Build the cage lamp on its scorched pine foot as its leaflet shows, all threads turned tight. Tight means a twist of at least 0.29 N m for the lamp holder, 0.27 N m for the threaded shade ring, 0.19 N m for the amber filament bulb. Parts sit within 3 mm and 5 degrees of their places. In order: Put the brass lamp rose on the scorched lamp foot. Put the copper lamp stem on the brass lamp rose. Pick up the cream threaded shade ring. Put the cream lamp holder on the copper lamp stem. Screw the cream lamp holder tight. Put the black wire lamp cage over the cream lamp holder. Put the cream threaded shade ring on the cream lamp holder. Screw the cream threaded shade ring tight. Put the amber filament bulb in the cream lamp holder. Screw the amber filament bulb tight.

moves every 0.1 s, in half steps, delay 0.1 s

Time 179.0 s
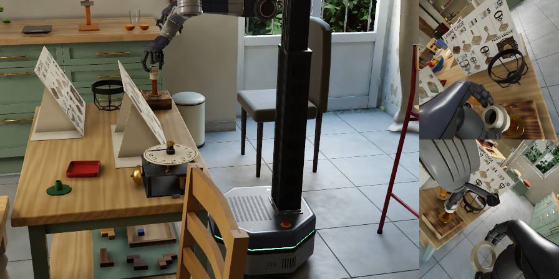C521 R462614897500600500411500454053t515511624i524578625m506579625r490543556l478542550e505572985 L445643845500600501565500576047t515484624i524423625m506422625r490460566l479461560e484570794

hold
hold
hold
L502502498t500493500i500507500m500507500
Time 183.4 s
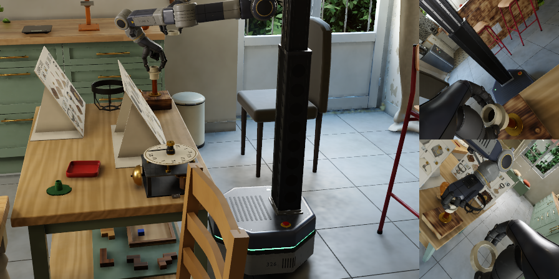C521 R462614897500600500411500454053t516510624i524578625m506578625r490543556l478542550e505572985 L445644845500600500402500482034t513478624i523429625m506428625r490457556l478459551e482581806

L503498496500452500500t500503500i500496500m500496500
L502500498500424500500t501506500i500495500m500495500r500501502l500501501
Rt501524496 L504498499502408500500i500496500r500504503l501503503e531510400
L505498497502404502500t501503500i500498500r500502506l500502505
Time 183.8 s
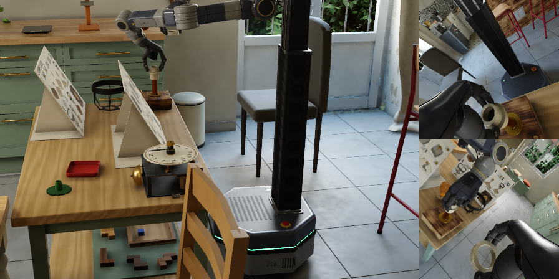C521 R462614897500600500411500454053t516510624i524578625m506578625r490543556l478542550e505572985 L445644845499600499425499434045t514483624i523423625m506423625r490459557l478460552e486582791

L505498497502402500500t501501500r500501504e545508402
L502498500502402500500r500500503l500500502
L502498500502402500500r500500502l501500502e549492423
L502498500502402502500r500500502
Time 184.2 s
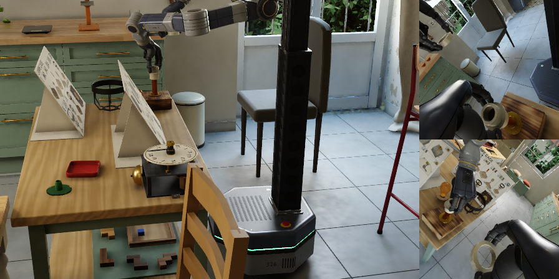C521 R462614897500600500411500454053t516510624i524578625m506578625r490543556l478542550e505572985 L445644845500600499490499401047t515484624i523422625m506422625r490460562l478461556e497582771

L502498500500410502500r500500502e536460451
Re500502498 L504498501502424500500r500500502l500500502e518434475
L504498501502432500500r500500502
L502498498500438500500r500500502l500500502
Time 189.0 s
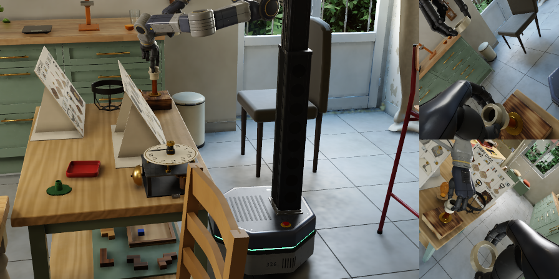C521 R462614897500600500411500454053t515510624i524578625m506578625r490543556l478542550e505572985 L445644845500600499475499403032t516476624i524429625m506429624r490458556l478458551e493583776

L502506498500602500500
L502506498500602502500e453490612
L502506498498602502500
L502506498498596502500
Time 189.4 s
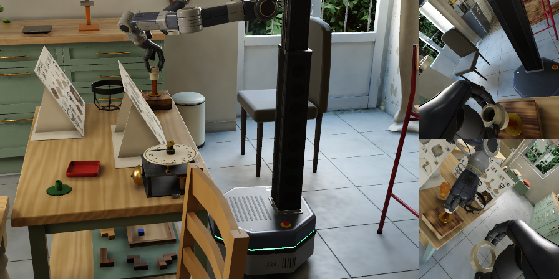C521 R462614897500600500411500454053t515510624i524578625m506578625r490543556l478542550e505572985 L445644845499600500410500456032t513476624i524429625m506429624r490457555l478458551e483581799

L502506498498562500500
L502504498498524500500
hold
Lt503475493
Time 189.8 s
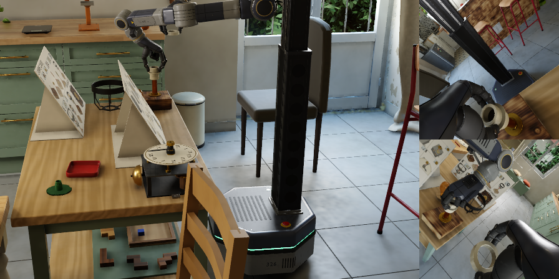C521 R462614897500600500411500454053t515510624i524578625m506578625r490543556l478542550e505572985 L445644845500600500402500482032t513476624i524429625m506429624r490457555l478458551e482581807

Lt502480495i499510498m500509498
Lt501492498i499504499m500504499
L504502499t500501500i500499500m500499500
L502500498502486502500t500502500i500498500m500498500
L502498498502468502500t500502500i500497500m500497500e503498468
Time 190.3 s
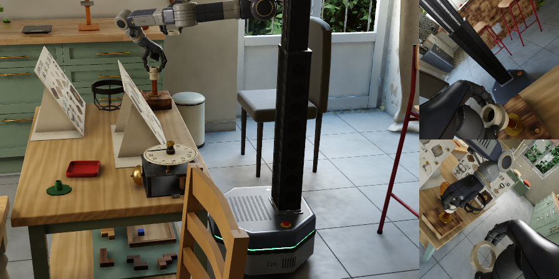C521 R462614897500600500411500454053t515510624i524578625m506578625r490543556l478542550e505572985 L445644845500600500402500481035t513478624i524428625m506428625r490457555l478458551e482581806

L503498496500442500500t500503500i500496500m500496500
L502498498500416500500t501506500i500494500m500495500r500501502l500501501
Rt501524497 L504498499502404500500m500497500r500502506l501502505e533510398
L505498497502404500500t502503501i500498501r500501504l500502504
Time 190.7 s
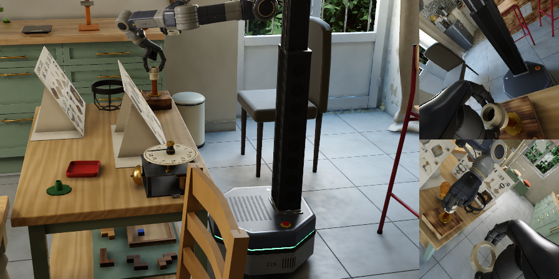C521 R462614897500600500411500454053t515510624i524578625m506578625r490543556l478542550e505572985 L445644845499600499424499435044t513482624i524423625m506423625r490458557l478459551e487582788

L504498499502402500500m501500501r500501506l501502506e548506405
L502498500502402502500r500501505
L502496498500402502500r500501505l501500504e551484423
L502498500502404500500r500500502
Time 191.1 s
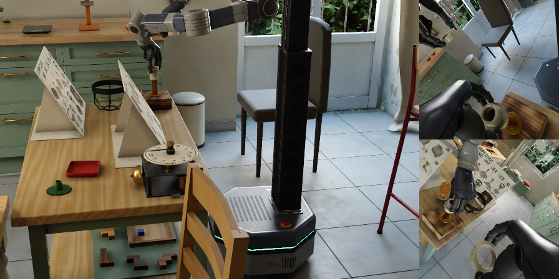C521 R462614897500600500411500454053t515510624i524578625m506578625r490543556l478542550e505572985 L445644845500600498488498401047t515484625i524422626m507422626r490460564l479461558e498581769

L504498501502416500500r500500501l500500501e531448459
L504498501502428502500e513424484
L502498500500434502500
L502498500500442500500e492412523
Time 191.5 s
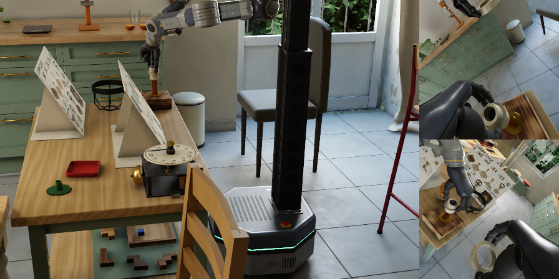C521 R462614897500600500411500454053t515510624i524578625m506578625r490543556l478542550e505572985 L445644845500600498553499415047t515484625i524422626m507422626r490460566l479461560e502566764

L502500500502452500500
L502498500502456500500e490436535
L504498501500456498500e490470525
L506500501500448498500e492522501
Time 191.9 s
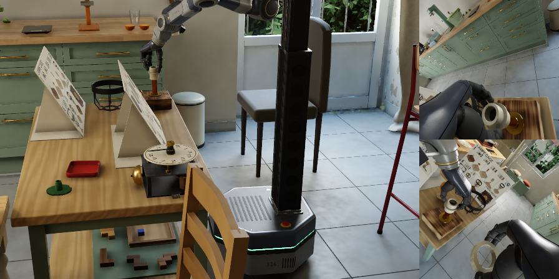C521 R462614897500600500411500454053t515510624i524578625m506578625r490543556l478542550e505572985 L445644845501600499579499439047t515484625i524422626m507422626r490460566l479461560e500552771

L504500501500436500500e490570486
L498498498500428502500e482572501
L498498498500418502500
L500498500500408500500e456528558
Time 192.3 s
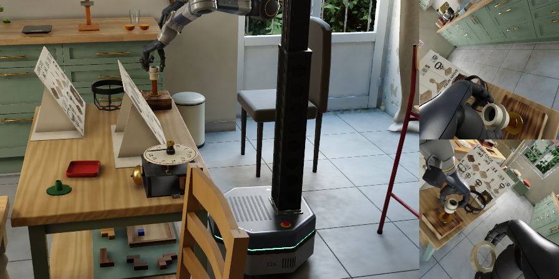C521 R462614896500600500411500454053t515510624i524578625m506578625r490543556l478542550e505572985 L445644845501600500598499480047t515484625i524422626m507422626r490460566l479461560e496565771

L500498502500402500500
L502498500498400500500e454524580
L504500499498402500500e460520585
L504500499498404500500e465516587
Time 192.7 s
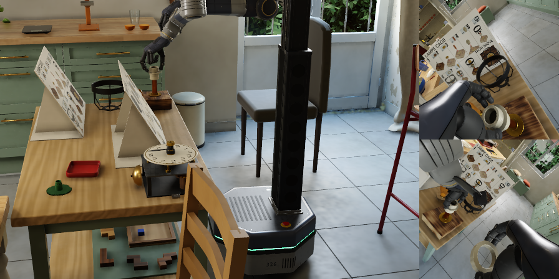C521 R462614897500600500411500454053t515510624i524578625m506578625r490543556l478542550e505572985 L445644845500600501586499551047t515484625i524422626m507422626r490460566l479461560e486570788

L504500499498434498500
hold
hold
L505500497500500500500
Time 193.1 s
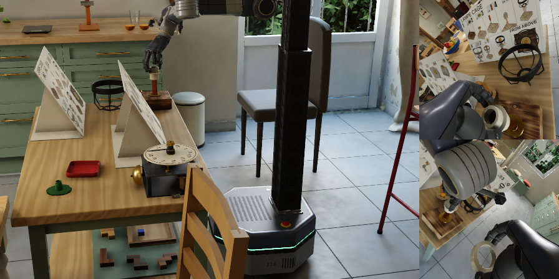C521 R462614897500600500411500454053t515510624i524578625m506578625r490543556l478542550e505571985 L445644845501600501561499579047t515484625i524422626m507422626r490460566l479461560e484571795

hold
Lt500497500i500504500m500503500
L502500500t500489500i500512500m500511500
L502502500t500494499i499504499m500503499
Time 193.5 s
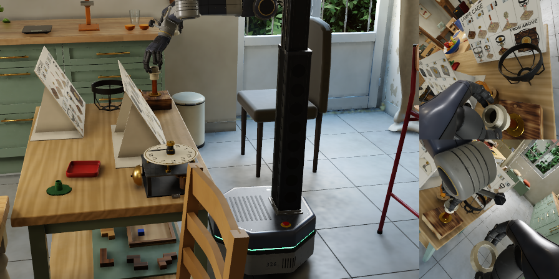C521 R462614897500600500411500454053t515510624i524578625m506578625r490543556l478542550e505571985 L445644845500600500561499579039t515481625i524427626m507426626r490460566l479461560e484571795

Lt501485497i499507498m499507498r500500498l500500498
Lt502477493i498509497m499508496r500500497l501500497
L501500496500504500500t503474492i499512497m499511496
L501502496500512500500t502474492i499513497m500512496r500500497l501499497
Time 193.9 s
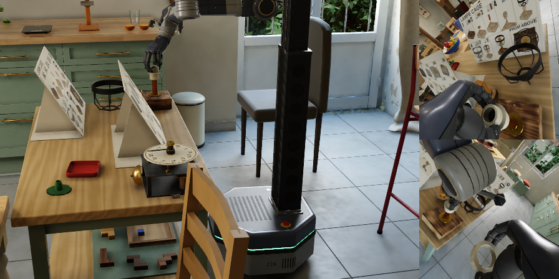C521 R462614897500600500411500454053t515510624i524578625m506578625r490543556l478542550e505571985 L445644845501600500562499578032t515477624i523429625m506429624r490460563l479461557e484571795

L501504496500542500500r500500497
L499504496500578500500l500500498e522478441
L501504496500596500500r500500497l500500498
L501504496500600500500e542474416
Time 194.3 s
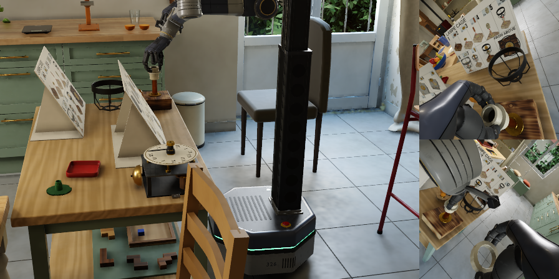C521 R462614897500600500411500454053t515510624i524578625m506578625r490543556l478542550e505572985 L445644845501600500592500539032t515477624i524430625m506430624r491460560l479460554e488568784

L501504496500602498500r500499497l500499498e548474421
L503504496500602500500e548476431
L503506496500586500500
L503506496500568500500r499499499l500499499e521464481
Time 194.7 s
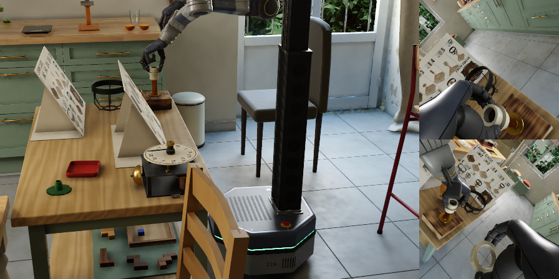C521 R462614897500600500411500454053t515510624i524578625m506578625r490543556l478542550e505571985 L445644845501600499595499469032t515477624i524430625m506430624r491459557l479460552e497562770

L503506496500558500500
L503506496500556498500
Rt503524497i498488498 L501504496500552500500r500499499l500499499
L501504496500548500500e510544475
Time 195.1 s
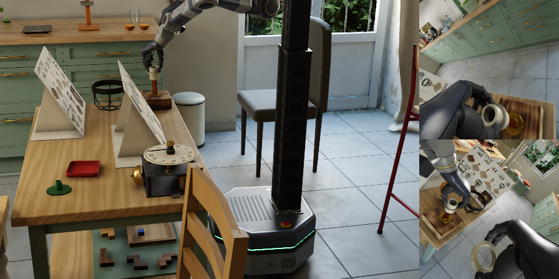C521 R462614897500600500411500454053t515510624i524578625m506578625r490543556l478542550e505572985 L445644845500600499574499432032t515477624i524430625m506430624r490458557l478458551e500557768

L501504496500546500500e513578468
L501504496500548500500
L503504496500558500500
L502504498500570500500
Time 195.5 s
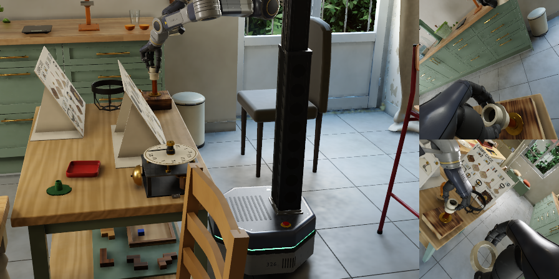C521 R462614897500600500411500454053t516510624i523578625m506578625r490543556l478542550e505572985 L445644845500600499549499413032t516477624i524430625m506430624r490458556l478458551e502573763

L502504498498578500500e479558529
Rt500524497 L502506498498588500500
L502506498500598500500e452522567
L503506496500602500500
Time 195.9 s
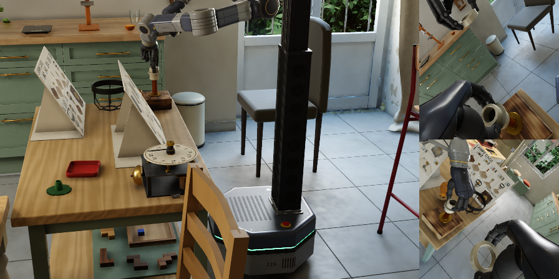C521 R462614897500600500411500454053t516510624i523578625m506578625r490543556l478542550e505572985 L445644845500600499489499401032t516477624i524429625m506430624r490458556l478458551e495583773

L503506496498602500500t500475492r500499500
L503506496498602500500e449494609
L503506496500602502500
L503506496500602502500
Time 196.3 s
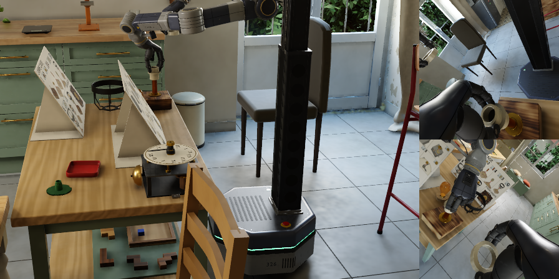C521 R462614897500600500411500454053t515510624i523578625m506578625r490543556l478542550e505571985 L445644845500600500423500437032t514476624i524430625m506429624r490457556l478458551e485582794

L502506498498588502500e475488601
L502504498498550500500
hold
L503504496500504502500
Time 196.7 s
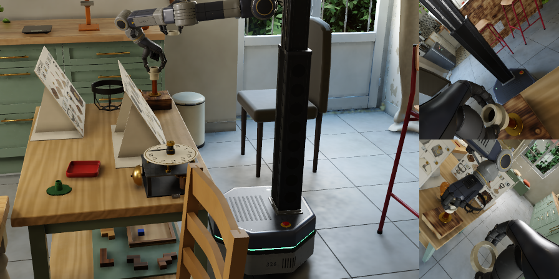C521 R462614897500600500411500454053t515510624i523578625m506578625r490543556l478542550e505571985 L445644845500600501402500482032t514476624i524430625m506429624r490457556l478458551e482580807

hold
hold
L502502498t502483496i499508498m500508497
L503500496500498502500t500496500i500502500m500502500
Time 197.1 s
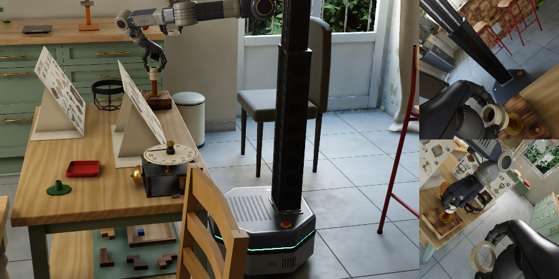C521 R462614897500600500411500454053t515510624i523578625m506578625r490543556l478542550e505571985 L445644845500600500402500483032t514476624i524430625m506429625r490457556l478458551e482580807

L503498496500484500500t500501500i500499500m500499500
L503498496500466500500t500502500i500498500m500498500
L502498498500438502500t501503500i500497500m500497500
L502498498500414502500t501506500i500495500m500496500r500500501l500501501e521508412
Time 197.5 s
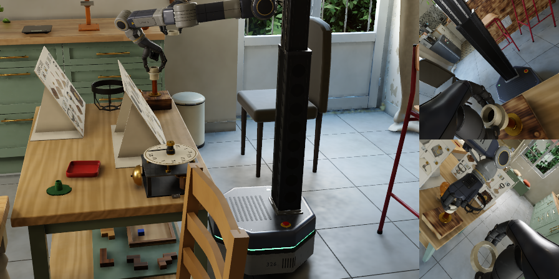C521 R462614897500600500411500454053t515510624i523578625m506578625r490543556l478542550e505571985 L445644845499600499410499457037t513479624i525427625m506426625r490457556l478458551e483581799

L502498498502404500500t501505500i499494500m500495500r500503503l500502503
L504498499502402500500i499496500r500503504l501503504e543508398
L504498499502402500500t501501500i499499500r500500505l501502505
L502496498502402500500m500500501r500500504e553500413
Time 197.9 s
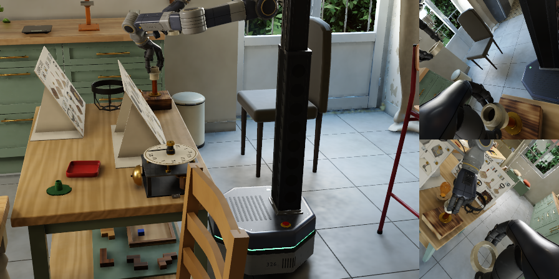C521 R462614897500600500411500454053t515510624i523578625m506578625r490543556l478542550e505571985 L445644845500600499463499407047t514484624i524422625m506421625r490459560l479461555e492583777

L502496500502402500500m500501500
L502498500500406502500m500501500r500500502l500500502e542466442
L504498501500418502500r500500502
L504498501502428500500l500500502e513424484
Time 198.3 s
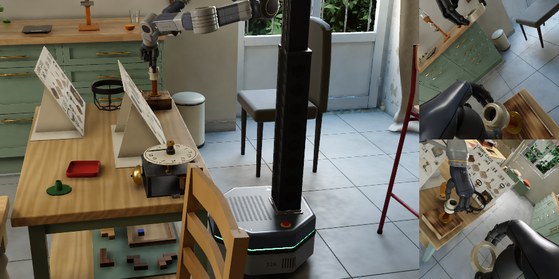C521 R462614897500600500411500454053t515510624i523578625m506578625r490543556l478542550e505571985 L445644845500600498531498405047t515484624i523422625m506422625r490459564l478461558e501576764

L502500500502434500500r500500502
L502498500500444500500
L504498501500452500500r500501501
L504498501500454500500e489438533
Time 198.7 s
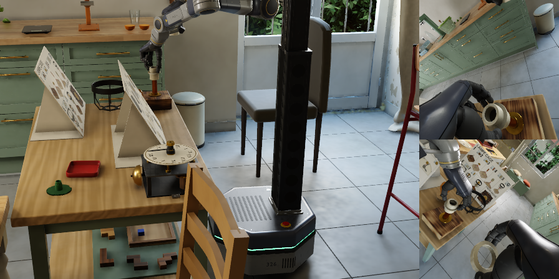C521 R462614897500600500411500454053t515510624i523578625m506578625r490543556l478542550e505571985 L445644845501600499572499430047t515484624i523422625m506422625r490460566l478461559e500557768

L504498501500454500500e491480517
L504500501500446500500e492526501
L502500498502432500500
L498496498502422502500
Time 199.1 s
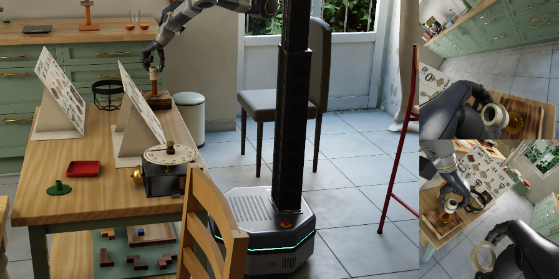C521 R462614896500600500411500454053t515510624i523578625m506578625r490543556l478542550e505572985 L445644845501600500595499469047t515484624i523422625m506422625r490460566l478461559e498558770

L498496500500414502500e462526546
L500498502498406500500
L502498502498402500500e453520575
L502500500500400500500
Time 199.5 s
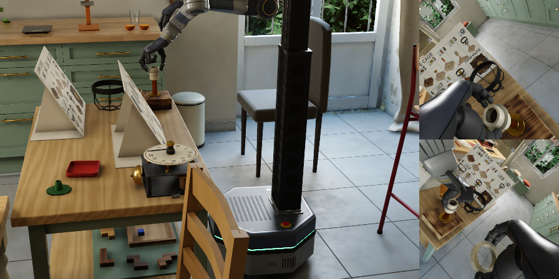C521 R462614897500600500411500454053t515510624i523578625m506578625r490543556l478542550e505572985 L445643845501600500595499530047t515484624i523422625m506422625r490460566l478461559e490564782

L502500498500402500500e462530583
L504500499498412498500
L506500499498446498500
hold
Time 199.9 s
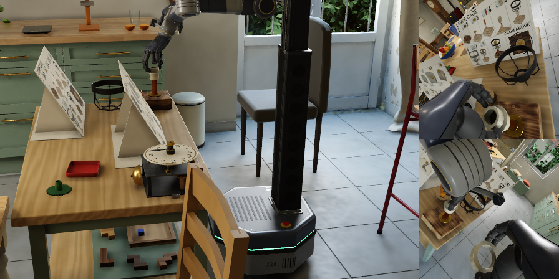C521 R462614897500600500411500454053t515510624i523578625m506578625r490543556l478542550e505571985 L445644845501600501561499579047t515484624i523422625m506422625r490460566l478461559e484569795

hold
hold
L500500498t500491500i500509500m500509500
L500502498t500497500i500501500m500501500
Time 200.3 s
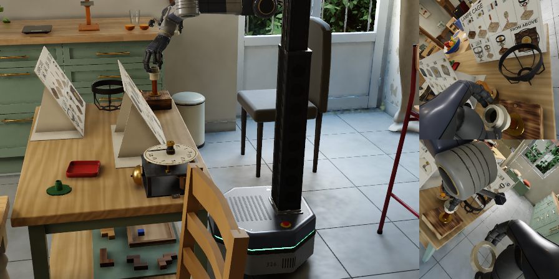C521 R462614897500600500411500454053t515510624i523578625m506578625r490543556l478542550e505571985 L445644845501600501561499579039t515481624i523427625m506426625r490460566l478461559e484569795

Lt501487499i500505500m500505499r500499498l501500499
L502500498t502478495i499508498m500508497r500500497l501500497
L502502498500506500500t503470491i499514497m499513496r500500497
L501504496500518502500r500500497l501500497
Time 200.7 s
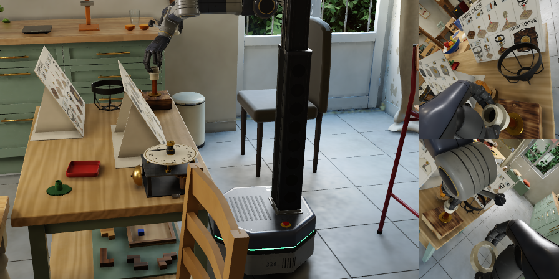C521 R462614897500600500411500454053t515510624i523578625m506578625r490543556l478542550e505571985 L445644846501600500564499577032t515476624i523429625m506429624r491460563l479461556e484570795

L499504494500550500500t503471491i499515497m500514496r500500497
L499506494500582500500r500500497l500500498e525474435
L499508494500598500500t502471490m500513496r500500497l500500498
L501508496500600500500i498513497l500500498e539476423
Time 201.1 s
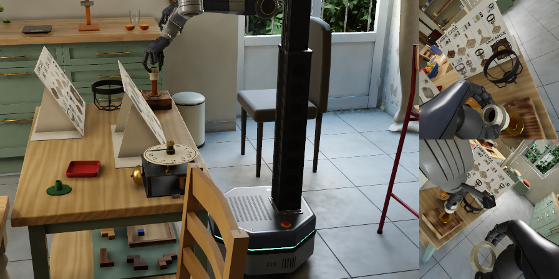C521 R462614897500600500411500454053t515510624i523578625m506578625r490543556l478542550e505571985 L445644845501600500594499535032t515477624i524430625m506430624r491460560l479461554e489565783

L501510496500600500500i498512497m499511496r499499498l500499498e545476424
L501510496500598500500e543478438
L501508496500582500500e533478459
L501510496500566500500i499513497r500499499l500499499e519470483
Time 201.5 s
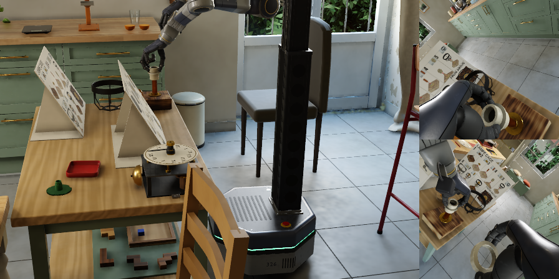C521 R462614897500600500411500454053t515510624i523578625m506578625r490543556l478542550e505571985 L445644845501600499592499461031t516477624i523430625m505430624r490459558l479460552e497559771

L503510496500558500500e510460500
L503510496500552500500
L501510496500548500500m501512497r500499499l500499499e506510489
L499510496500546500500e511558467
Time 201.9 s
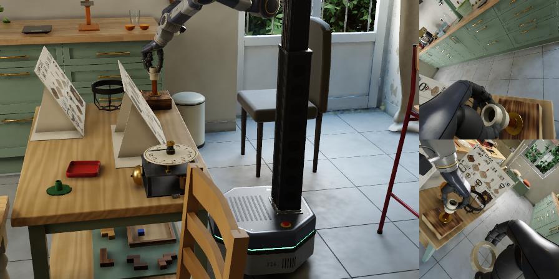C521 R462614897500600500411500454053t515510624i523578625m506578625r490543556l478542550e505571985 L445644845500600499574499432031t516476624i524430625m506430624r490458557l478459551e499554770

L501508496500544500500
L501510496500544498500
L500510498500554498500
L502510498500566500500t500472491r500499499e495582503
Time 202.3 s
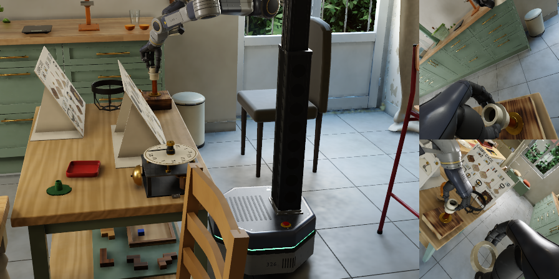C521 R462614897500600500411500454053t515510624i523578625m506578625r490543556l478542550e505571985 L445644845500600499545499411032t516476624i524429625m507430624r490458556l478458551e501570764

L502510498500576500500e484570522
L500510498500588500500e471554542
L502510498500596500500e455536563
L502510498500600500500e446520582
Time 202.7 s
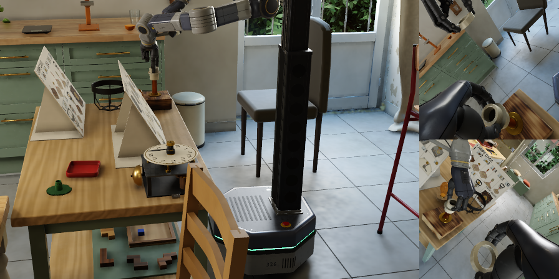C521 R462614897500600500411500454053t515510624i523578625m506578625r490543556l478542550e505571985 L445644845499600500483499401032t516476624i524429625m507429624r490457556l478458551e496581772

L502510498498602500500e443508598
L503510496498602500500e448498607
L505510497498604500500e454496616
L505510495498604500500e464496620
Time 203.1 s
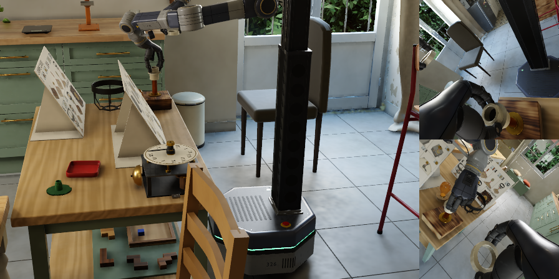C521 R462614897500600500411500454053t515510624i523578625m506578625r490543556l478542550e505571985 L444644846499600500420499440031t521476624i523428625m506431624r490457556l478458551e485580794

L505510493498596500500t493473491i499516496m500510497e474494609
L506510491498562500500t489473491
Lt486474491
Lt484475491m502509497
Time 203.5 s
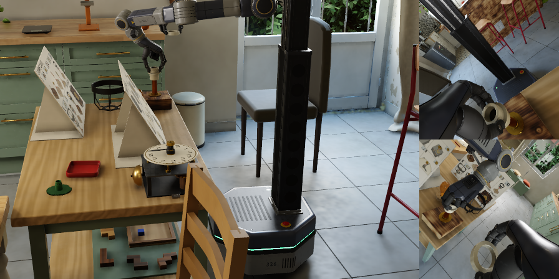C521 R462614897500600500411500454053t515510624i523578625m506578625r490543556l478542550e505571985 L445644846499600501402500480029t526474623i523428625m504432624r490457556l478458551e482579807

Lt482475491i499515496
L503508492t491481495i500511498m502507498
L503504494t496494499i500504499m500503499
L503496492t501501500i500499500m499500500
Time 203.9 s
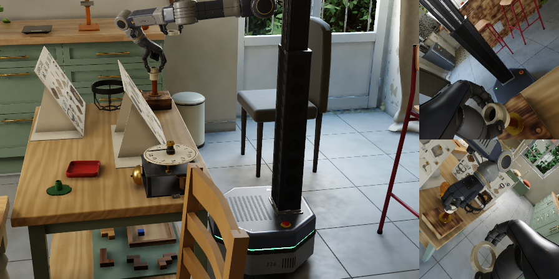C521 R462614897500600500411500454053t515510624i523578625m506578625r490543556l478542550e505571985 L445644846500600500402500480030t526475624i523428625m504431624r490457556l478458551e482579807

L503478492t500502500i500498500m500498500
L503460494500502500500t499503500i500497500m500497500
L500452500500490500500t500504500i500497500m500497499
L495454507500474500500t495507501i500496500m501495500r500502504l500502504
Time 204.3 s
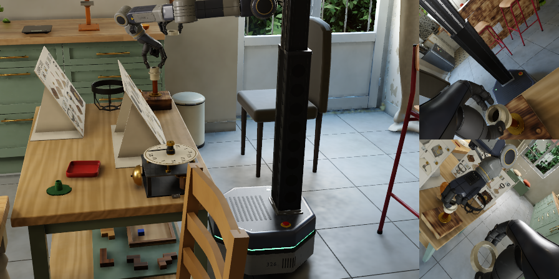C521 R462614897500600500411500454053t515510624i523578625m506578625r490543556l478542550e505571985 L444636845500600500403500475038t526479624i523423625m504427624r490457556l478458551e482576805

L481462517500452502500t493506501i500498500m502495501r500501503l500501503
L467470527500432500500t492504501r500502507l501502506e503492494
L463480528500420500500t494502500r500501504l501501503e505494481
L465486527500418500500l500500503e508500465
